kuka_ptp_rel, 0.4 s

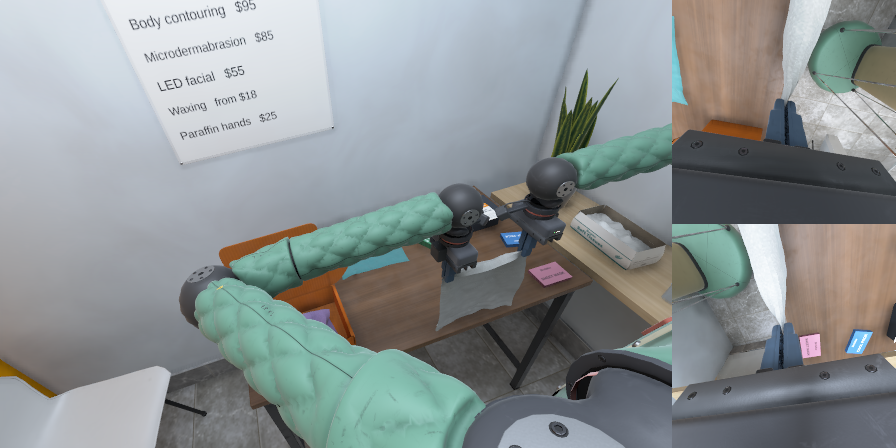R joints 79 64 -94 143 76 -86 -5, 473 -233 248, 0 0 -100, 100 -9 0, 2. L joints 71 30 -85 131 75 -97 5, 492 -21 247, -1 0 -100, -100 8 1, 2. Torso joints 811. Base. Camera 100 354 856, 74 -22 -64, -38 -92 -12

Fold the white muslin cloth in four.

R: PTP_REL {A1 0.02, A2 -0.23, A3 0.05, A4 0.06, A5 0.05, A6 -0.09, A7 0.28}
R: GRIP(5.5)
L: PTP_REL {A1 -0.01, A2 0.15, A3 0.00, A4 0.03, A5 -0.02, A6 0.03, A7 -0.11}
L: GRIP(0.0)
